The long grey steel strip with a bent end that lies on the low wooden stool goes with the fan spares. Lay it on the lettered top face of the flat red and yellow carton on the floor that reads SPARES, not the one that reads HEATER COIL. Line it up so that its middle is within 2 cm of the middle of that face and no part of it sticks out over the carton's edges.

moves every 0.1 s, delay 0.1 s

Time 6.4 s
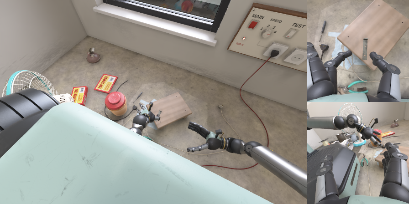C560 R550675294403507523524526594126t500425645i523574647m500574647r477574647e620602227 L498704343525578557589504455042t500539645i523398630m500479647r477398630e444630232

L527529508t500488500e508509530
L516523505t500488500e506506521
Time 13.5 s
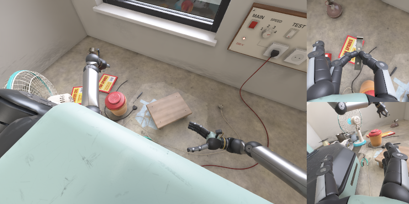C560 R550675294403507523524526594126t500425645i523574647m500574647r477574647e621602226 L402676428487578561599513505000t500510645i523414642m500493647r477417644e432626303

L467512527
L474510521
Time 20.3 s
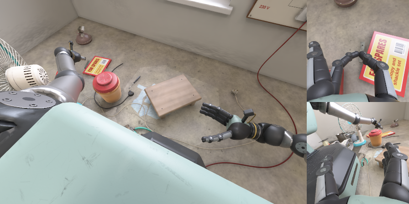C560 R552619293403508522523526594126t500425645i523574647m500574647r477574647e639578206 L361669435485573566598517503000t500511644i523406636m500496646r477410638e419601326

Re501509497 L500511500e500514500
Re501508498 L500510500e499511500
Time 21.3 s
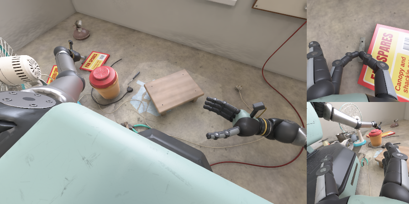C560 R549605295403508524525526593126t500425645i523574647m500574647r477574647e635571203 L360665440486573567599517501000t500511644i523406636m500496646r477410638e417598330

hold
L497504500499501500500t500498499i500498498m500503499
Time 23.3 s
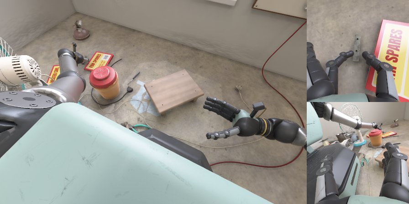C560 R549605295403508524525525593126t500425645i523574647m500574647r477574647e635571204 L362669440487574566598518499020t500520645i523398629m500482647r477398630e417597330

hold
hold
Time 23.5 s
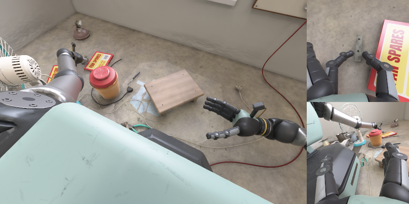C560 R549606295403508524525525593126t500425645i523574647m500574647r477574647e635571204 L362669440487574566598518499020t500520645i523397629m500482647r477398630e416597330

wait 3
L499499500
hold
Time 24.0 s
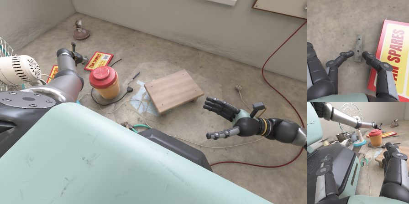C560 R549606295403508524525525593126t500425645i523574647m500574647r477574647e635571204 L362669440487574566598518499020t500520645i523397629m500482647r477398630e416596330

hold
hold
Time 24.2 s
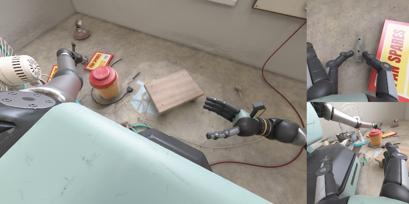C560 R549606295403508524525525593126t500425645i523574647m500574647r477574647e635571204 L362669440487574566598518499020t500520645i523397629m500482647r477398630e416596330

hold
L500501500
L500503500
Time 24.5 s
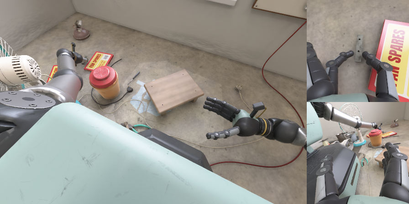C560 R549606295403508524525525593126t500425645i523574647m500574647r477574647e635571204 L362669440487574566598518499020t500520645i523397629m500482647r477398630e415596330

L500503500
L500503500
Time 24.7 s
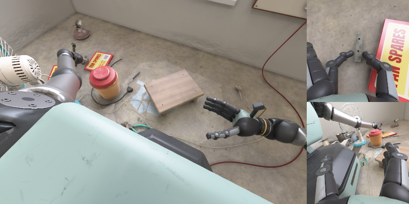C560 R549606295403508524525525593126t500425645i523574647m500574647r477574647e635571204 L362670440487574566598518499020t500520645i523397629m500482647r477398630e414594331

L500504500
L499503500
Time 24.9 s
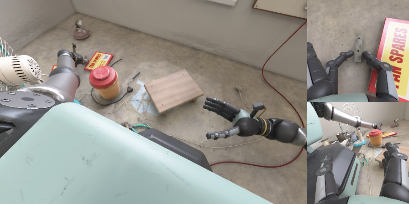C560 R549606295403508524525525593126t500425645i523574647m500574647r477574647e635571204 L362672440487574566598518499020t500520645i523397629m500482647r477398630e412592332

L499502499
L500498500
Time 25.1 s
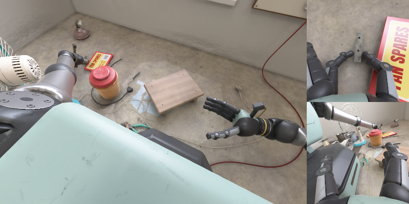C560 R549605295403508524525525593126t500425645i523574647m500574647r477574647e635571204 L361672440487574566598518499020t500520645i523397629m500482647r477398630e410589332

hold
hold
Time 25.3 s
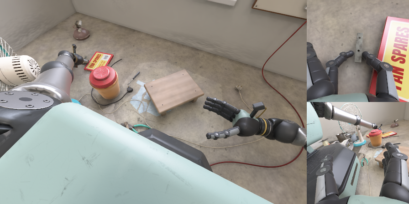C560 R549606295403508524525525593126t500425645i523574647m500574647r477574647e635571204 L361672440487574566598518499020t500520645i523397629m500482647r477398630e410589332

L501498499
hold
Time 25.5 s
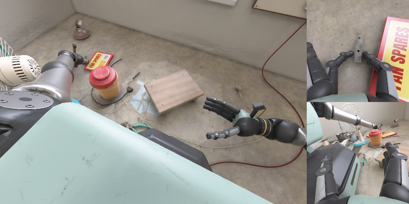C560 R549606295403508524525526593126t500425645i523574647m500574647r477574647e635571204 L361672440487574566598518499020t500520645i523397629m500482647r477398630e410589332

hold
Lt500499500m500502500
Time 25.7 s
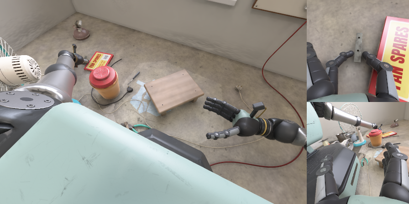C560 R549606295403508524525525593126t500425645i523574647m500574647r477574647e635571204 L362672440487574566598518499020t500520645i523397629m500482647r477398630e411591332

Lt500496500m500505500
Lm500505500
Lt500496500m500505500
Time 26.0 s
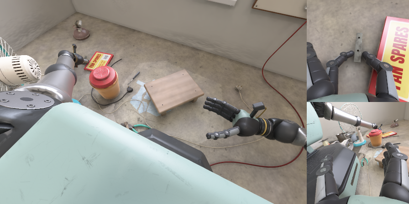C560 R549606295403508524525525593126t500425645i523574647m500574647r477574647e635571204 L362672440487574566598518499018t500519645i523397629m500484647r477398630e411591332

Lt500496500m500506500
Lt500498499m500505498
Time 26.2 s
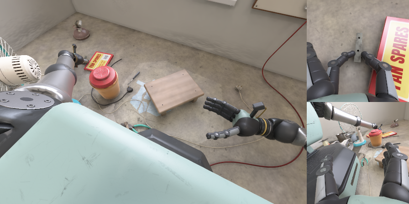C560 R549606295403508524525525593126t500425645i523574647m500574647r477574647e635571204 L362672440487574566598518499013t500517645i523397629m500486647r477398630e411591332

Lt500492497i500504503m500513494r500502502
Li500506505m500513493r500505504
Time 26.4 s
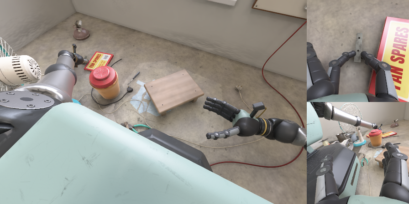C560 R549606295403508524525525593126t500425645i523574647m500574647r477574647e635571204 L362672440487574566598518499010t500516645i523397629m500488647r477398630e411591332

Lt500491496i500506505m500513494r500507506
Lt500491497i500506505m500515494r500507505
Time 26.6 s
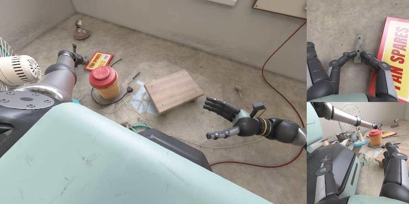C560 R549606295403508524525525593126t500425645i523574647m500574647r477574647e635571204 L361672440487574566598518499007t500515644i523401632m500490646r477400631e411591332

Lt500490497i500506505m500516493r500506505
Lt500491497i500507505m500517492r500505504
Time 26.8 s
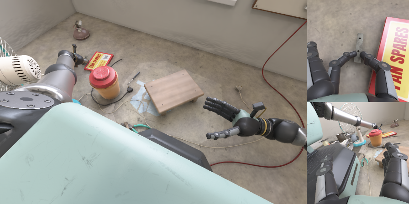C560 R549606295403508524525525593126t500425645i523574647m500574647r477574647e635571204 L361672441487574566598518499005t500513643i523405635m500491646r477405636e411591332

Lt500491496m500517491r500505504
L501501499t500491496i500502501m500517491r500501501
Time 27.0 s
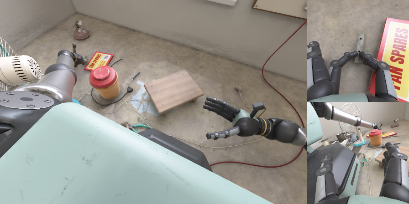C560 R549606295403507524525525593126t500425645i523574647m500574647r477574647e635571204 L361671441487574566598518499001t500511643i523407637m500492646r477407637e411591332

Lt500490496i500502501m500519490r500499499
Lt500489495i500502501m500520489
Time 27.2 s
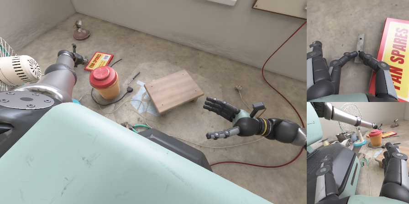C560 R549606295403507524525525593126t500425645i523574647m500574647r477574647e635571204 L361671441487574566598518499001t500511643i523410639m500492646r477409639e411591332

Li500503502m500521488
Lt500487494i500503502m500522487
L501501499500500498500
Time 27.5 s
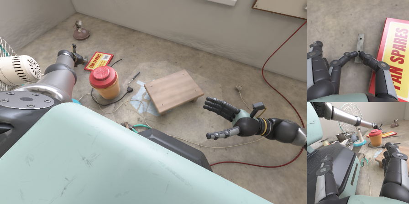C560 R549606295403507524525525593126t500425645i523574647m500574647r477574647e635571204 L361671441487574566598518499001t500511643i523412640m500492646r477411640e411591332

L502501499500499496500t500486493m500524486r500497498
L503500499500499496500t500485493i500501500m500525485r500498498
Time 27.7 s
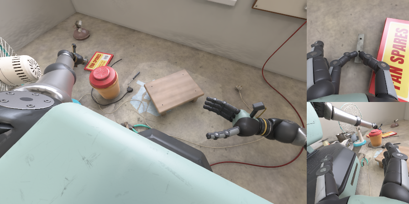C560 R549606295403507524525525593126t500425645i523574647m500574647r477574647e635571204 L361671441489574566599516500001t500511643i523414641m500492646r477411640e409588333

L504499499500500497500t500485492i500501501m500526484e501502499
L504498499500500497500t500484492i500502501m500527483r500499499e506509498
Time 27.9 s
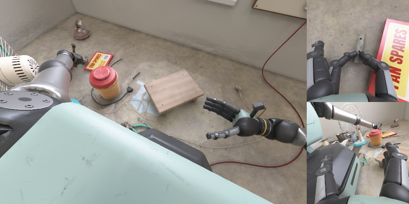C560 R549606295403508524525525593126t500425645i523574647m500574647r477574647e635571204 L361671440490574566599514500001t500511643i523414642m500492646r477410639e408587333

L503496499t500486493i500504502m500524486r500499499e510514497
L502492500t500492496i500503501m500515492r500499499e512516496
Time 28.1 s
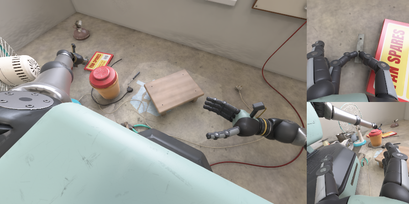C560 R549606295403508524525525593126t500425645i523574647m500574647r477574647e635571204 L363672440491575566599511500001t500511643i523415642m500492646r477413641e410589332

L503490500t500494497i500503501m500513493
L504488500i500503501
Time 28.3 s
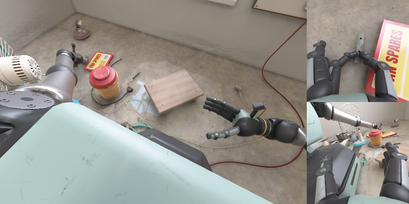C560 R549606295403508524525526593126t500425645i523574647m500574647r477574647e635571204 L363670440492575566599511500001t500511643i523418643m500492645r477416643e414595331

L505486500i500504502m500513494
L506487500
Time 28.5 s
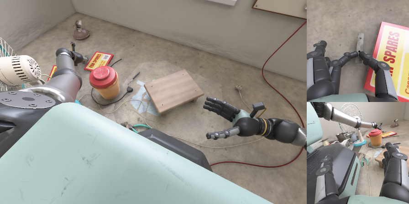C560 R549606295403508524525526593126t500425645i523574647m500574647r477574647e635571204 L364667440492575566599511500001t500512643i523420644m500493645r477417643e417598330

L506490500500500500500
L504494500
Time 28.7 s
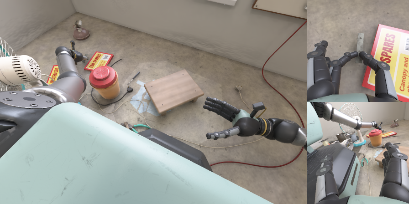C560 R549606295403508524525525593126t500425645i523574647m500574647r477574647e635571204 L365665440492574566599511500001t500512643i523422645m500493645r477417644e419599329

hold
hold
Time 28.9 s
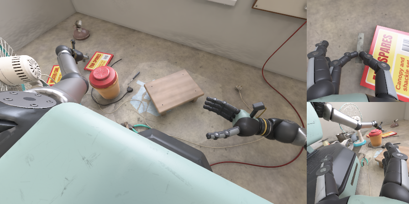C560 R549606295403508524525525593126t500425645i523574647m500574647r477574647e635571204 L366664440492575566599511500001t500512643i523422645m500494645r477417644e420600329

L509496497499503500500
L519493494498507499500
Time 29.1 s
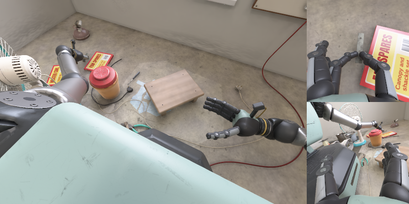C560 R549606295403508524525525593126t500425645i523574647m500574647r477574647e635571204 L367664440492575566599511500001t500512643i523422645m500494645r477417644e421601329

L526494492498511499500
L530495492497512499500t500490496m500515492
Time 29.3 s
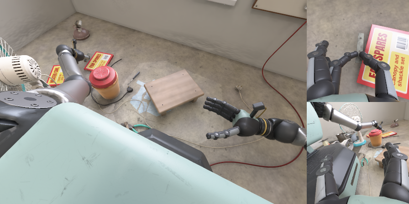C560 R549606295403508524525525593126t500425645i523574647m500574647r477574647e635571204 L370663439495576565599510495001t500512643i523422645m500494645r477417644e423603328

L532499492497513498500t500491496m500513493
L531502492497513498500t500489495m500517491
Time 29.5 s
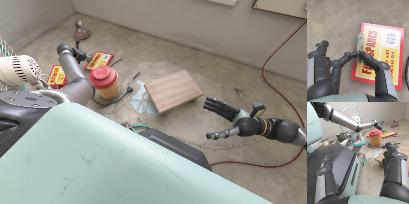C560 R549606295403508524525525593126t500425645i523574647m500574647r477574647e635571204 L377662437502577563599509486001t500512644i523422645m500494645r477417644e426605327

L526505493497511499500t500486494m500520489
L520505495498508499500t500488495m500518490
